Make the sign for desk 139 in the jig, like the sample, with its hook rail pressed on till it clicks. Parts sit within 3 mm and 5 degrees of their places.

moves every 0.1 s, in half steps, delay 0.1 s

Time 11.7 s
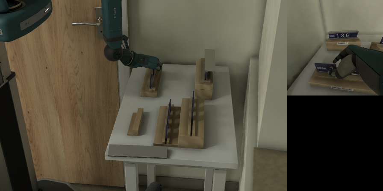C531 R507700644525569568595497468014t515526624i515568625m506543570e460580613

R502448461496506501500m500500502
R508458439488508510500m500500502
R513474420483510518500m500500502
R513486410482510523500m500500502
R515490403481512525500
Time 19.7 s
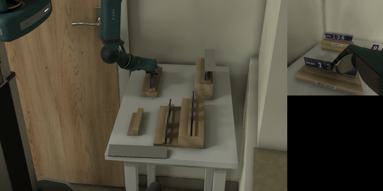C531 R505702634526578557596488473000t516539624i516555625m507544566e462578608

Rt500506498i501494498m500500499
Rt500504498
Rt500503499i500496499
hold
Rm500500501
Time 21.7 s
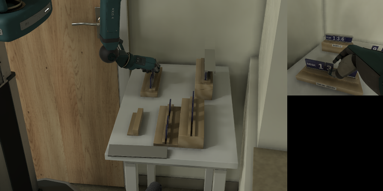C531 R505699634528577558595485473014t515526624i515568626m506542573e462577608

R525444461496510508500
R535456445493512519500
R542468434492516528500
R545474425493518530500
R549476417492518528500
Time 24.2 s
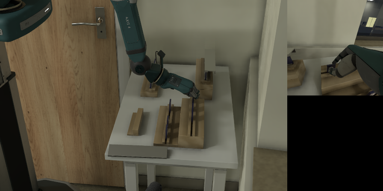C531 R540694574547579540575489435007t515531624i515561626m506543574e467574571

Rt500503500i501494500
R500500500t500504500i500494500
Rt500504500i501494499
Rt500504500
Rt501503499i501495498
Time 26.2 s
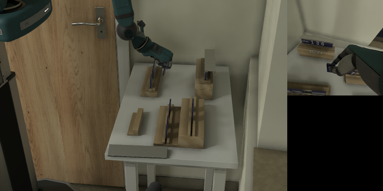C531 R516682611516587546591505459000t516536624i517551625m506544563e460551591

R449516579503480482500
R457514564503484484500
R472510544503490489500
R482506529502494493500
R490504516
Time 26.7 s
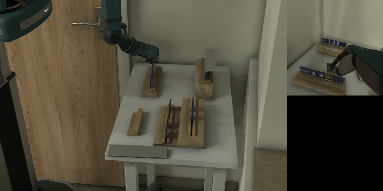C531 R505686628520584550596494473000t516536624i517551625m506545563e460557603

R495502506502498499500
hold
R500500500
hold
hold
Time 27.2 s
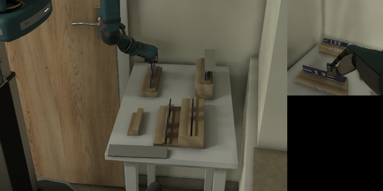C531 R504686629520584551596493474000t516536624i517551625m506545563e460558605

R501508496504504501500
R500514494508508499500
R500516494508506499500
R499518496506504498500
R499520498
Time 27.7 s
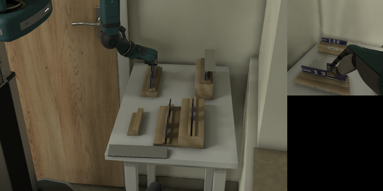C531 R504689628522581554595494470000t516536624i517551625m506545563e461561604

R499520498
R499522498t501510497i501492497
R499524498
R500522500
R502518499
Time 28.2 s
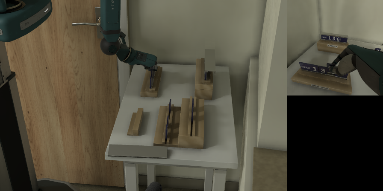C531 R504695628523581554595494469000t516536624i517551625m506545563e462568605

R501510497
R499504498
hold
hold
hold
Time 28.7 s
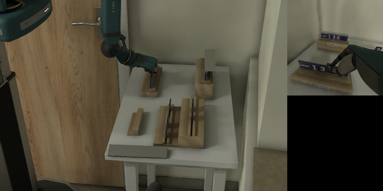C531 R504697628523581554595494469000t516536624i517551625m506545563e462570605

R501502496497500505500
R500504494496500508500
R501506496
R501508497
R499508498
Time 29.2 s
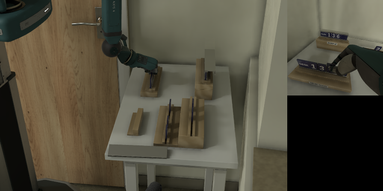C531 R504698627520582553595496469000t516536624i517551625m506545563e462570604

R499508498
R499510498
R500510500
R498510501505502496500
R496510499508504493500
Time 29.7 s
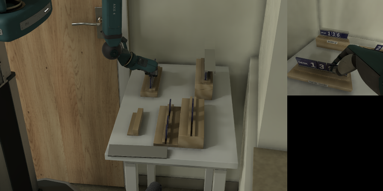C531 R505701627520582553595496469000t516536624i517551625m506545563e463572604

R497506499506504494500
hold
hold
Rt500507498i501494498
Rt500502499i500498499
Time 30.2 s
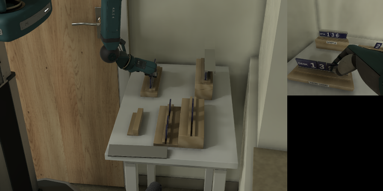C531 R504701627525579556594494467000t516537624i517552625m506545563e463575604

Rt500499500i500501500
Rt500497500i500503500
Rt500495500i499505500
Rt500487500i499515499m500499505
Rt500491500i499513500m500499504
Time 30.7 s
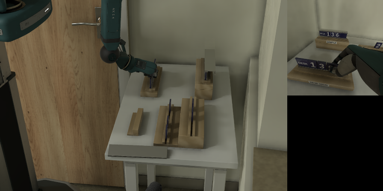C531 R504702627525579556594494467003t516532624i516556625m506544563e463576604

Rt499496500m500499508
hold
Rm500501504
R500496500m500500503
R498476501503500495500m500500503
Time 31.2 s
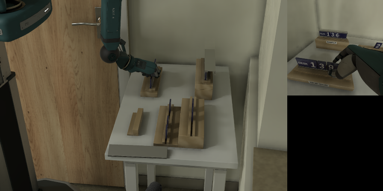C531 R504702627525579556594494467015t515526624i515568625m506543571e463576604

R498456494503502491500t500493500i499507500m500500503
R494450466503508497500t500483500i499517500
R488456437504516505500i500516500
R485470412502522514500
R485484400502526520500t500496500
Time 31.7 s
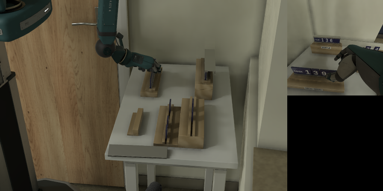C531 R503691618530578556591495459038t515511624i515584625m506543575e463567600

R486492395501528523500
R486496395502528525500
R486496395503530522500
R485498394505532522500
R483504392504532520500
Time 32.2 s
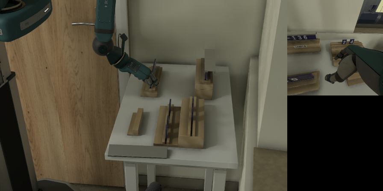C531 R499689591527582550576513437041t515508624i515585625m506543575e463557583

R485508392505532517500
R484514390504532513500
R483518388506534511500
R481522388505534509500
R481524388504534507500
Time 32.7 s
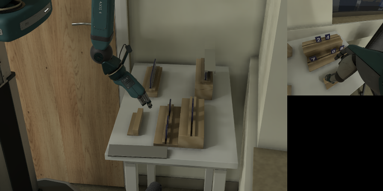C531 R495692566530583547554525420041t515508624i515585625m506543575e461555563

R481526388506534505500
R480528389506532505500
R480528389506532505500
R481526393506530505500
R482524403506526505500
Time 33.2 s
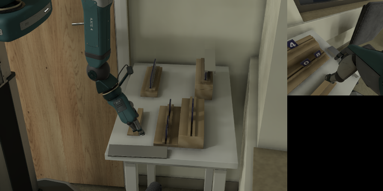C531 R491700535541582540523533409041t515508624i515585625m506543575e457560543

R484520417505522503500
R487514439503516501500
R489508459503510501500
R495504478
R497502490500502500500
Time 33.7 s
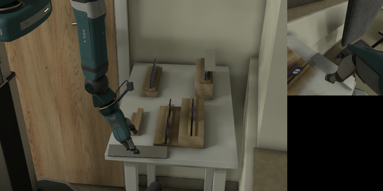C531 R488704518545582536508537407041t515508624i515585625m506543575e452564532

hold
hold
hold
R501516504
R504530505
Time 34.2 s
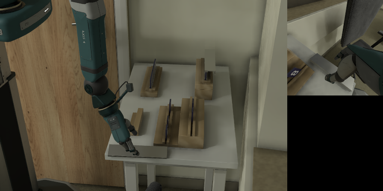C531 R488704518545582536508536407041t515508624i515585625m506543575e451564531

R506536505
R503532501
R500526500
R500520500
hold
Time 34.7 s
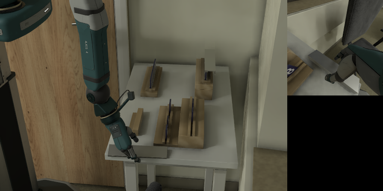C531 R489713519545582536508537407041t515508624i515585625m506543575e453572531

R500504500
R500500500500502500500
Rt501506500i500495500
R500500500500500500500
Rt500506500i500495500
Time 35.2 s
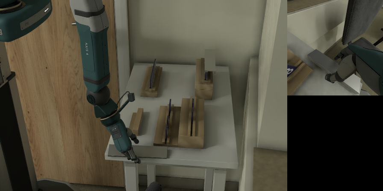C531 R489713519545581536507537407037t515511624i515583625m506543575e453574531

Rt500504500i500495500
Rt500503500i500495500
Rt500503500i500495500
Rt500503500i500495500
Rt500504500i500495500
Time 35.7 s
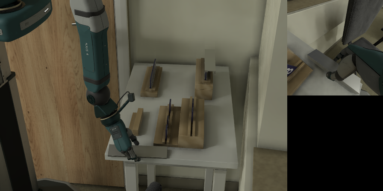C531 R489714519545582536508537407027t515517624i515575625m506543575e453574531

Rt500499500i500499500
Rt500506500i500494499m500500499
Rt501513498i502487497m500500497
Rt501519497i502482496
Rm500500497
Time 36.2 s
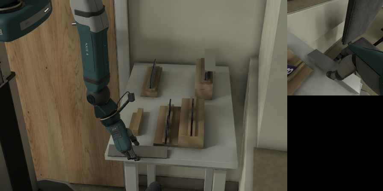C531 R489714519545582536508537407024t516519624i515573625m506543573e453574531

Rt501519496i502481496m500500497
Rm500500497
Rm500500497
hold
R500494500m500500497
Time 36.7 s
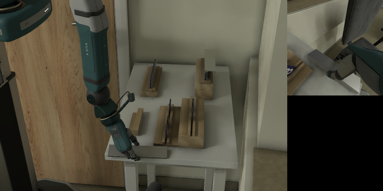C531 R489714519545582536507537407023t516520624i515572625m506544568e453574531

R500486500
R501476504m500500497
R501466508500498500500
R501458516504502501500
R502452525511510503500t501518496m500501498
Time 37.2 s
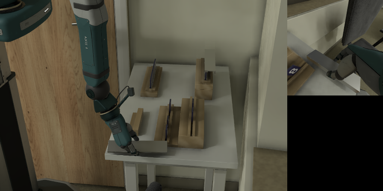C531 R489708520545581536508537407023t515520624i515572625m507544564e452569532

R501456531521520506500
R500464534526530511500
R498472534530538514500
R498474534528540514500
R499476536526540517500
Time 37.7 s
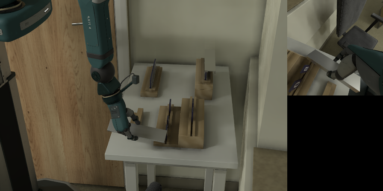C531 R488698528549577541482555419024t515520624i515572625m507545563e453556538

R498478539525542519500
R499478538522542522500
R499480538520540523500
R500484540517540526500
R501488544513540529500
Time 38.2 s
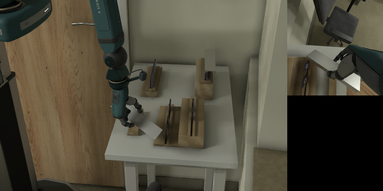C531 R488692537550577538447563443024t515520624i515572626m507545563e453549545

R502490546510540532500
R502494546507538536500
R502496546503536537500
R502500546499534538500
R502502546495532537500
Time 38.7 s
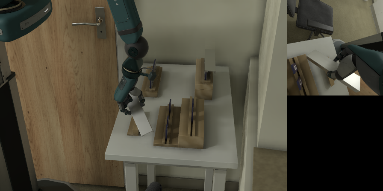C531 R488690550536589527413542476024t515520624i515572626m507545563e457549555

R501504544493530536500
R504504539489526533500
R503504530490520528500
R503502522492514521500
R500502515493508513500
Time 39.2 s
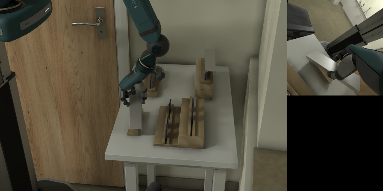C531 R487691559514598514401515495024t515520624i515572626m507545563e463559565

R500502506498504507500
R500502500
R499502498500500500500
hold
hold
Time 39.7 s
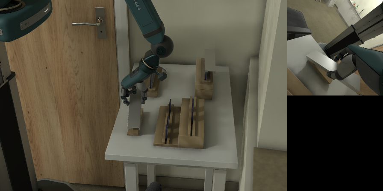C531 R487692561508599510400508499024t515520624i515572626m507545563e464563567

hold
R503512489499504504500
R504524480501506508500
R503532482500506506500
R501532491
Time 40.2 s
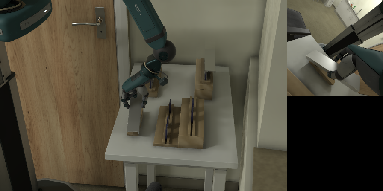C531 R488695559505599510400504502024t515520624i515572626m507545563e465567565

R499534498501500502500
R500534500501498504500
R502534499501500504500
R502532499501500504500
R500528500502500506500
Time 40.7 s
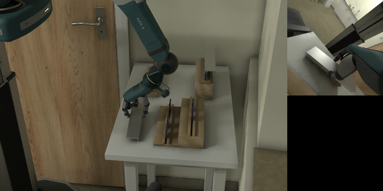C531 R488704558502599511400502502024t515520624i515572625m507545563e466578564

R500524500
R502514499501500502500
hold
hold
R500504500
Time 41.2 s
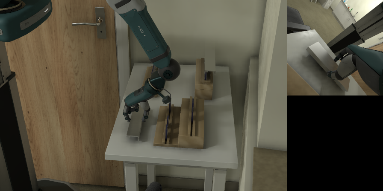C531 R488708558499599511400498502023t515520624i515572625m507545563e466585564

R500508500t501514498i501486497
R500508500t500505499i500495499
Rt500499500i500501500
Rt500497500i500503500
Rt500495500i501505500
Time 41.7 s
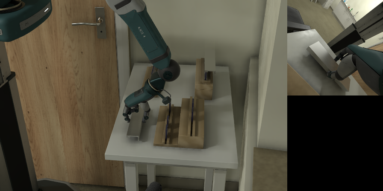C531 R488709558499599511400498502026t515518624i515574625m507545563e466585564

Rt500488500i500513500m500499505
Rt500491500i500510500m500498507
Rm500499509
Rt500499500i500501500
Rm500501504
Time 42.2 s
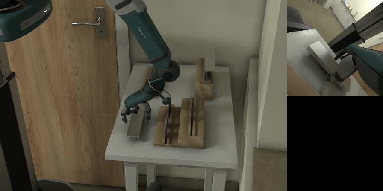C531 R488710558499599511400498502041t515508624i515586625m507543571e466586564

hold
hold
R500478500
R500456500504496499500m500500501
R499454498513486494500
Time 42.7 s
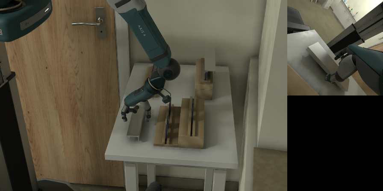C531 R488707558499599512400499502042t515508624i515586626m506544574e466584564

R497464497521474487500
R498472494529460480500
R498476494534450475500
R499482496532444469500
R499486496528440462500
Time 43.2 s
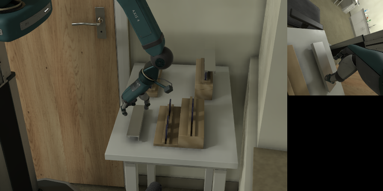C531 R488698558507593536406519470042t515508624i515586626m506544574e464569561

R499488496522438457500
R499490498515436455500
R500496500508436453500
R500498500502438453500
R500498500496438453500
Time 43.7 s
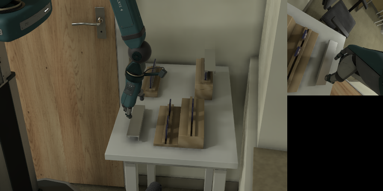C531 R488696558514582556446553435042t515508624i515586626m506544574e460555558

R500498500489436453500
R500500500484436457500
R502500499478436459500
R503500501475436462500
R501500504470436465500
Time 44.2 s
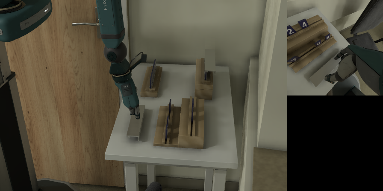C531 R488695558513582556515554417042t515508624i515586626m506544574e458550557

R501502504467436469500
R502506506462436474500
R502508506460436481500
R502510508458436486500
R502512508460438492500
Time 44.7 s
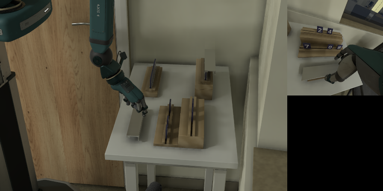C531 R488697558507595530576515437042t515508624i515586626m506544574e460555557

R502512508461444496500
R502510508466452500500
R502510506471458503500
R502508506477466501500
R501506504482474502500
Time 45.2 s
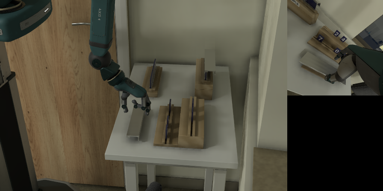C531 R489700558501600501597499476042t515508624i515586626m506544574e462559560

R499504503488482502500
R499504503492488501500
hold
hold
hold
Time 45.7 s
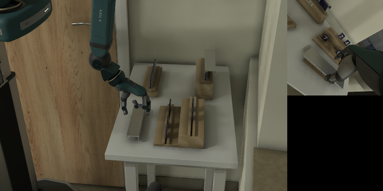C531 R489701558501600492599498489042t515508624i515586626m506544574e463560561

hold
hold
R498520501
R496538501t500504500i500496500
R499538503
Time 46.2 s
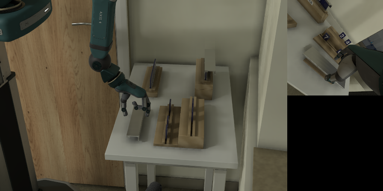C531 R488704558501600492599498489042t515508624i515586626m506544574e463562561

R501530502t500504500i500496500
R500516500t500504500i500495500
Ri500495500
Rt500503500i500495500
Rt500504500i500494500
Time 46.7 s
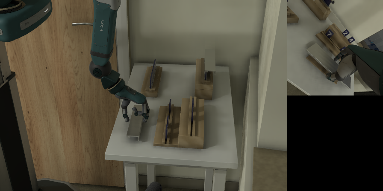C531 R488709559501600493599498489032t515514624i515578626m506544574e464569561

R500500500i500494500
Rt500504500i500494500
Rt500504500i500497500
R500496500i501494499m500500499
R500486500t501511498i501488497m500500497
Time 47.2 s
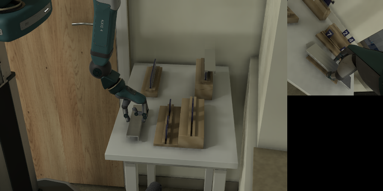C531 R488709559501600493599498489026t515517625i515573626m507544574e464569561

R500470500t501518496i502481495
R500448500t502519496m500500497
R502432508502500499500t502520496i503481495m500500497
R506426525506500498500m500500497
R511432549510500497500t501519496m500500497
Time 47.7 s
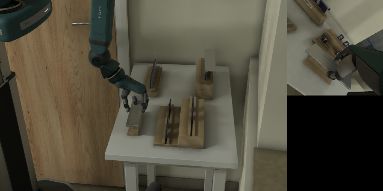C531 R489696560502600493599498489024t515519624i515571625m507544570e462558562

R519448574513498496500m500500497
R525462591517498495500
R527472598519498494500m500500497
R528476602519498494500
R528476602520498496500
